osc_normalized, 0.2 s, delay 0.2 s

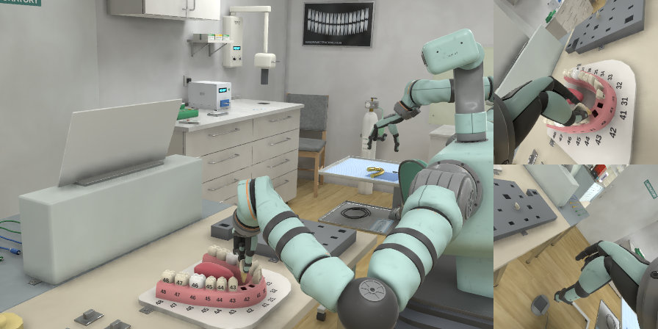R 350 -368 246, -1 -1 -100, 99 11 -1, 48, tips 13 -2 104, 13 80 105, 5 37 62. L 418 353 99, 0 0 -100, -78 63 0, 5, tips 13 -27 104, 13 -51 105, 6 -37 54. Base. Camera -104 1231 556, 50 -84 -23, -86 -52 2

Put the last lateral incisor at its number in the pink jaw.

[0.000, 0.000, 0.000, 0.000, 0.000, 0.000, -0.19, 0.000, 0.000, 0.000, 0.000, 0.000, 0.000, 0.000, 0.000, 0.000, -0.002, -0.002, -0.046, 0.001, 0.001, -0.014, 1.00, 0.000, 0.000, 0.000, 0.000, 0.000, 0.000, 0.000, 0.000, 0.000, 0.000, 0.000, 0.000]
